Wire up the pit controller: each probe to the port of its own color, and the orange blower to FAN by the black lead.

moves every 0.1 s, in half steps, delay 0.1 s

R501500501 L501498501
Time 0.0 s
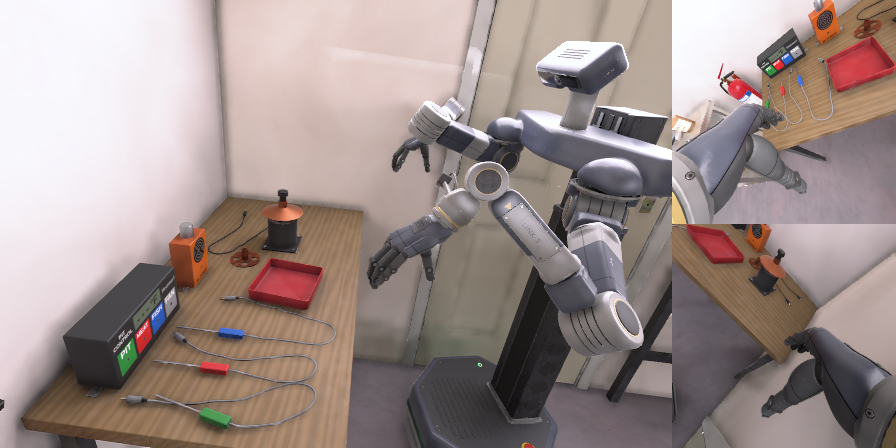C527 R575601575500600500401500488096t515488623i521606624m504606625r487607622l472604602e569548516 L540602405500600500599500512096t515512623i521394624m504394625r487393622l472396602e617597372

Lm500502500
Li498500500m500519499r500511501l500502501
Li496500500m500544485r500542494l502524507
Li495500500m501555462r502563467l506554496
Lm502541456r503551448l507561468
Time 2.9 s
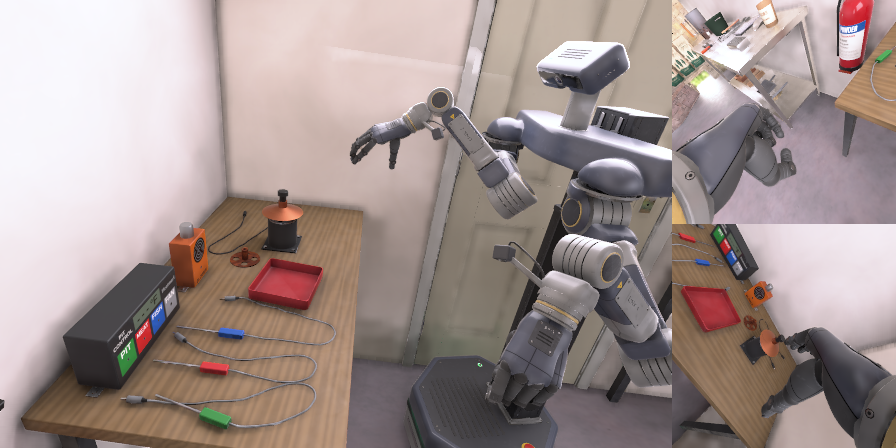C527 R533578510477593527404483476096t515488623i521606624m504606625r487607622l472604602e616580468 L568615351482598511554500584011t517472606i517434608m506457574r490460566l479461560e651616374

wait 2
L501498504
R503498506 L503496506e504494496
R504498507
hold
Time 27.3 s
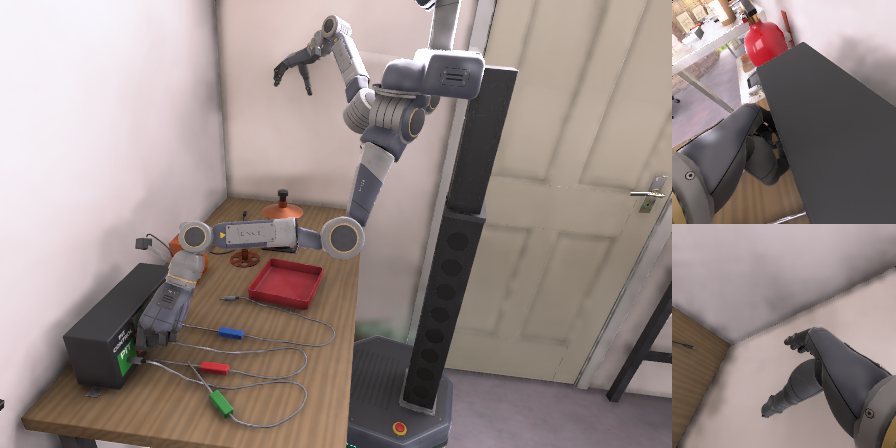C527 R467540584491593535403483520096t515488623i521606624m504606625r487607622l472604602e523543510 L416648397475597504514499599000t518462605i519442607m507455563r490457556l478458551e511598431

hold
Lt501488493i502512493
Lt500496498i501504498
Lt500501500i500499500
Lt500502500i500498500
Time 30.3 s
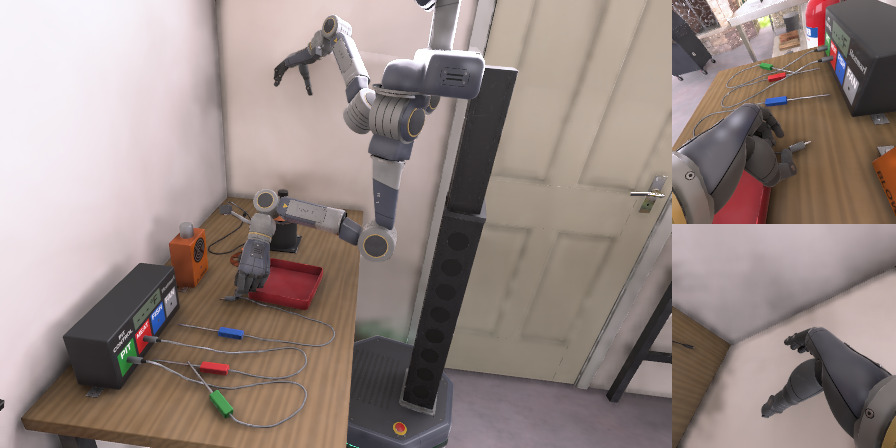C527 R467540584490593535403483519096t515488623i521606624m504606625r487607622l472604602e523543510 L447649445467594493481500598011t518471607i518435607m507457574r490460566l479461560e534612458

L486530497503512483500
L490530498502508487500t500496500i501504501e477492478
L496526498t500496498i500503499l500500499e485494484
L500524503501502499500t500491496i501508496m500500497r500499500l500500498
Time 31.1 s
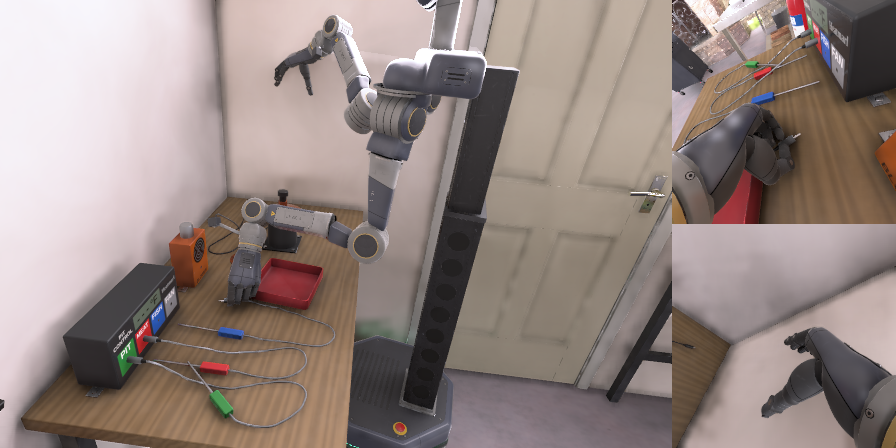C527 R467540584490593535403483519096t515488623i521606624m504606625r487607622l472604602e523543510 L444656444476597497488500599000t518465605i520443603m507457570r490459561l479460555e528610452

Lt500500499i499497504m500500497l500499498
Lt500498499i499498504m500500497r500500497
Lt500498500i499497505r500499498
L503508503500500489500t500499500i499496505m500499499r500499500l500501500
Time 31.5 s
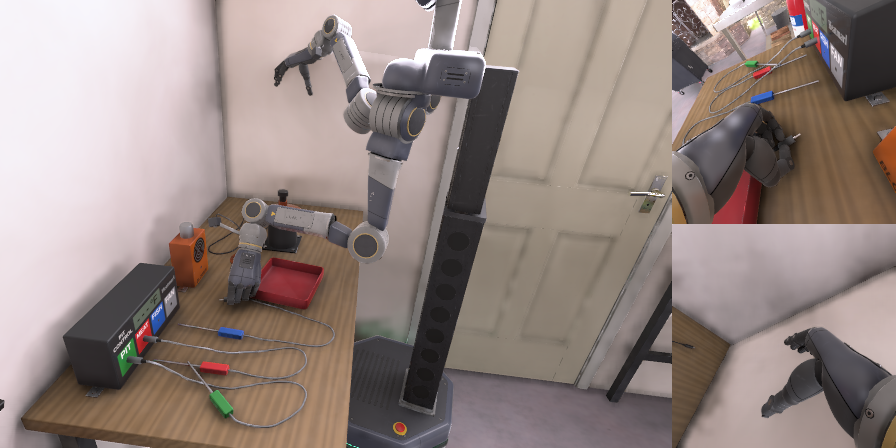C527 R467540584491593535403483519096t515488623i521606624m504606625r487607622l472604602e523543510 L444656444476597497487500599000t518465605i520445602m507457566r490459558l479459553e529610453

L503508503502500479500m500499501l500501502
L503508503503500483500t500499500m500500503r500500503
Lm500500503l501501503
Lt500500501m500500503r500501503
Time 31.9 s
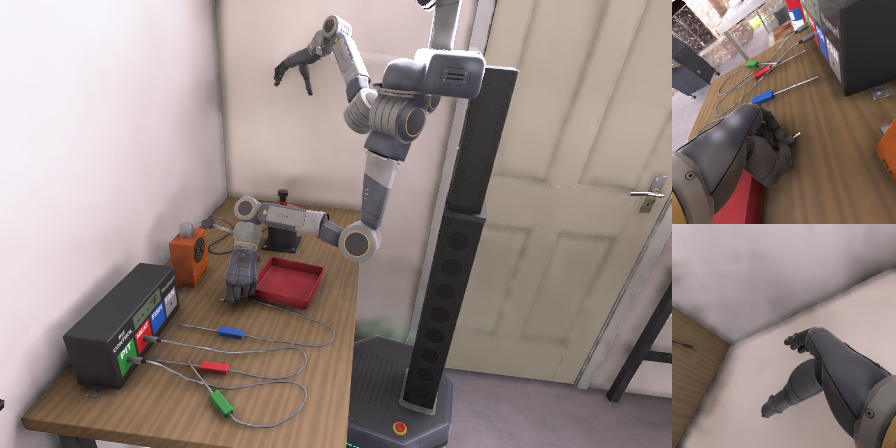C527 R467540584490593535403483519096t515488623i521606624m504606625r487607622l472604602e523543510 L444656445486599498488500599000t518465606i520444602m507456568r490459561l479460555e523609450

Li499496505m500500503l500501502
Lr500501502l500500502
L503510503m500500502
L503512503r500500502
Ll500500501
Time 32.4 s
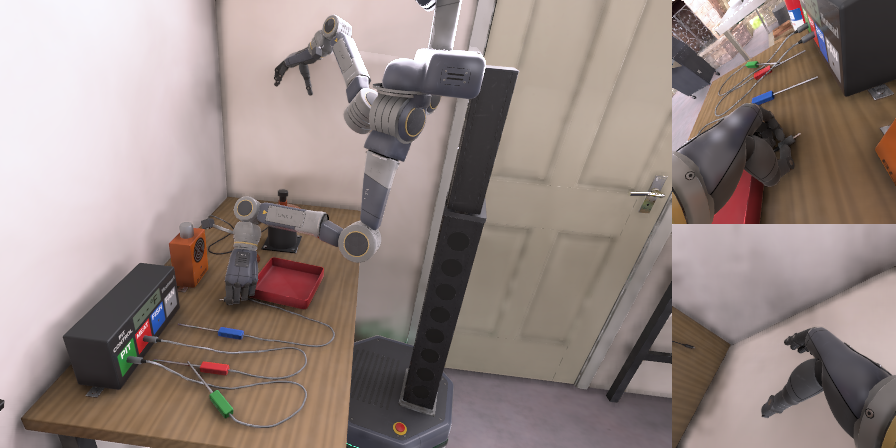C527 R467540584490593535403483519096t515488623i521606624m504606625r487607622l472604602e523543510 L444656444486599498487500599000t518465606i520444602m507456572r491460563l479460558e523609450

Lm500500501
hold
hold
L503516503
hold
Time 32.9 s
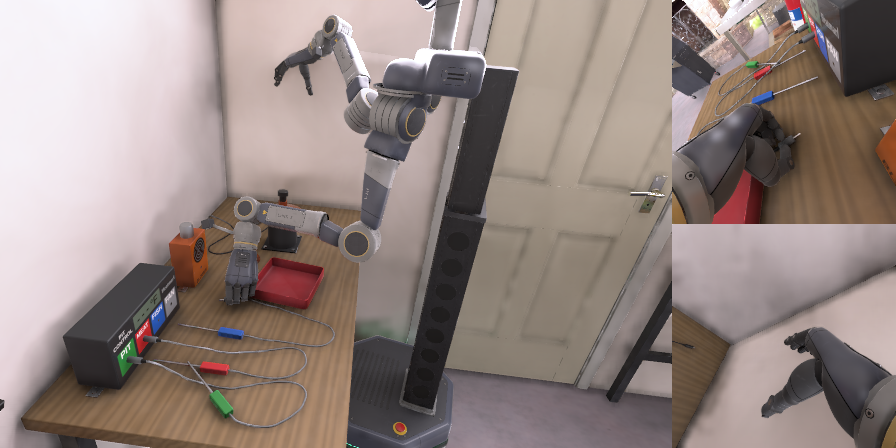C527 R467540584490593535403483519096t515488623i521606624m504606625r487607622l472604602e523543510 L444656444486599498487500599000t518465606i520444602m507456573r491459565l479460558e523609450

L504516504
hold
L504516504501500499500
hold
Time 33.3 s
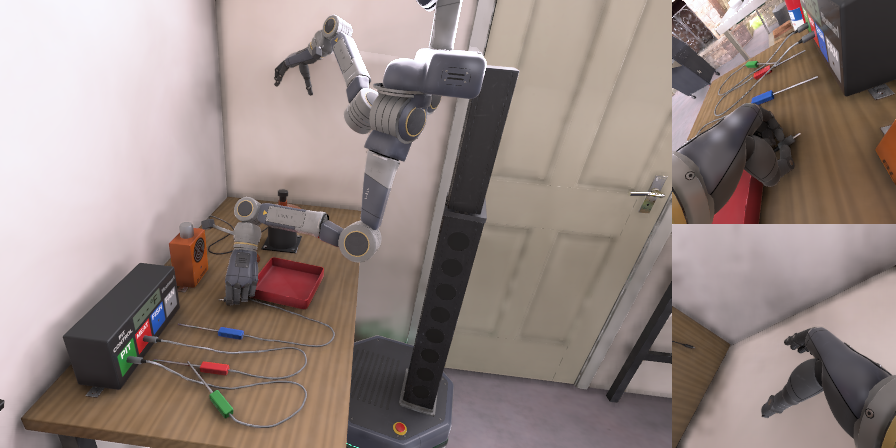C527 R467540584490593535403483519096t515488623i521606624m504606625r487607622l472604602e523543510 L444656444485599498487500599000t518465606i520444601m507456573r491459565l479460558e523609450

Lt500499499i499497506
L503518503t500495498i499500505m500500499r500500499l500500499
L503520503m500500498r499500498l500500498
Lt500494498m500500497
Lt500493497i499500505r500500498
Ll501500499
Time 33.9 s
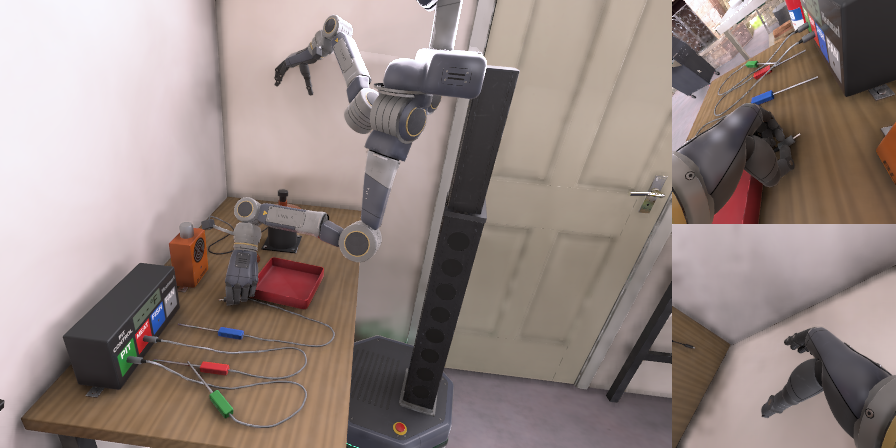C527 R467540584490593535403483519096t515488623i521606624m504606625r487607622l472604602e523543510 L444657444485599498487500599000t518465606i520446601m507456570r490460563l478460557e523609450

Lt500492496i499501504m500500499r500499498
L504516504
L503500503t501491495m500500498l500499499
L504480496501502499500t500492496r500500499
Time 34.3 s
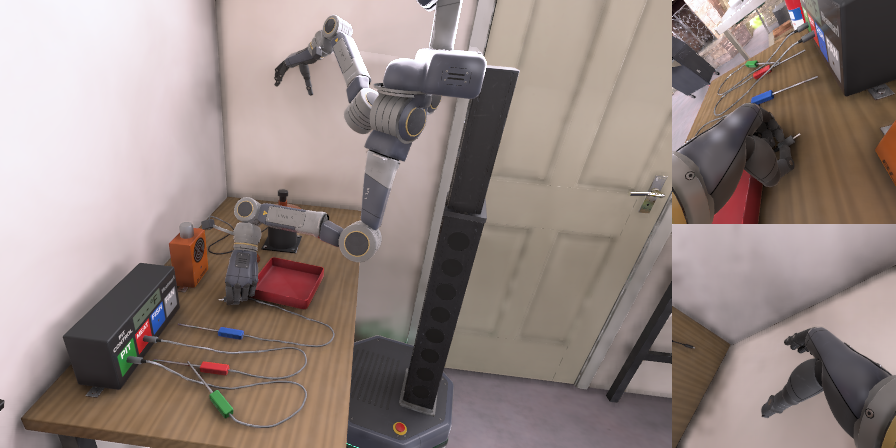C527 R467540584490593535403483519096t515488623i521606624m504606625r487607622l472604602e523543510 L444656445486599498487500599000t518465606i520447601m507456569r490459561l479460556e523609450

L500458473500508500500
L496448446500512500500t500495498i500502500
L494458426500514500500t501496499i501504499e511496476
L492478420500514500500t500501503i500500503m499500507r500501506l500502505e509494475
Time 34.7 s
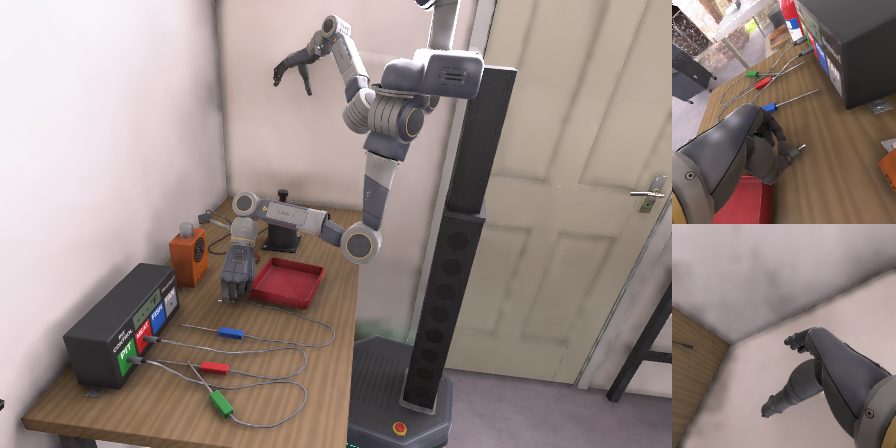C527 R467540584491593535403483519096t515488623i521606624m504606625r487607622l472604602e523543510 L443648436486599500494500600000t518458603i519447605m507456568r490459560l479459555e525609447

L494492449t500499503i500501503
L499498484499502501500t500498502i500502502
Lt501493497i501506497m500499500r500499500l501499500
Lt502487492i502512492m500500497r500500497l501500497
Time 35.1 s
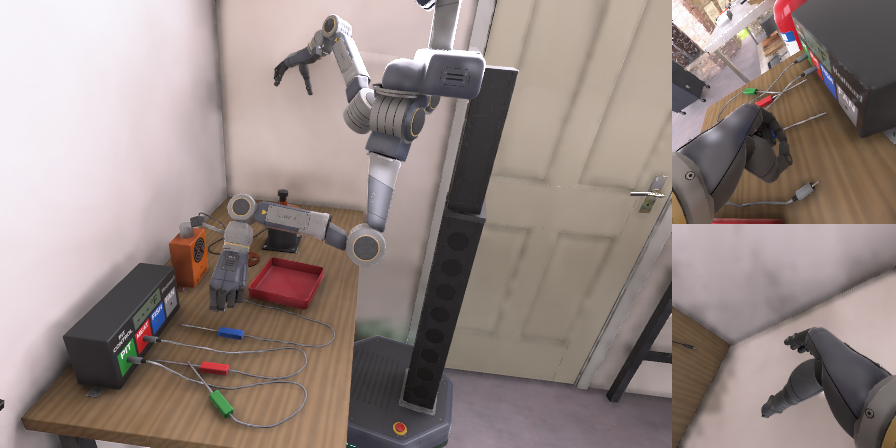C527 R467540584491593535403483519096t515488623i521606624m504606625r487607622l472604602e523543510 L442647427486599500499500600000t518459607i519447608m506457574r490460566l478461560e526608446

Lt501492495i501508495r500500497l501499497
L503498500t500498498i500502499m500500497r500500497
Lt500500499i500501500l500500498
Lt500503499i500497500m501500500r499500500l501500500
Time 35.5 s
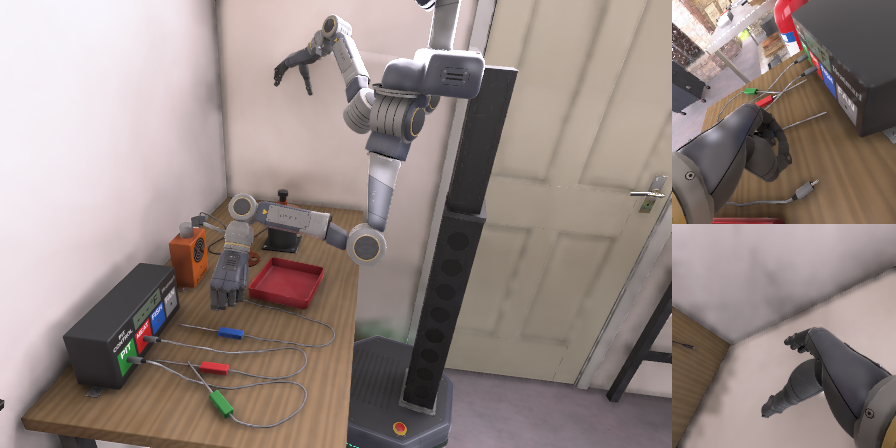C527 R467540584491593535403483519096t515488623i521606624m504606625r487607622l472604602e523543510 L442647427486599500499500600000t517458606i519448607m506456571r490460563l479460557e526608446

Lt500508500i499491500m500500502r500500502l500500502
Lt500511501i499489500l500500502
Lm500500502r500500502l500500502
Lt500504500m500500502r500500502l500500502
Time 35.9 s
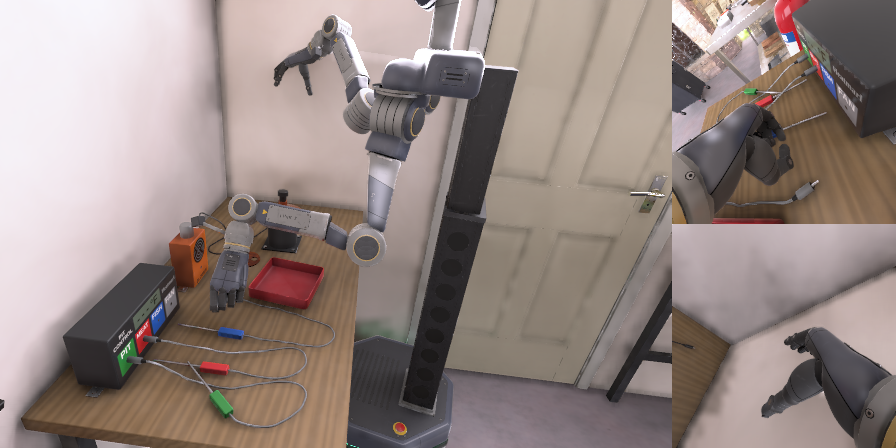C527 R467540584491593535403483519096t515488623i521606624m504606625r487607622l472604602e523543510 L442647427486599500499500600005t517467606i518438608m506456572r490460564l479461558e526608446

L504498507t500504500i499496500m500500502
L512500525501500504500i499497500
L518504543500500508500t500502500i499498500
L523506560500500511500i500501500
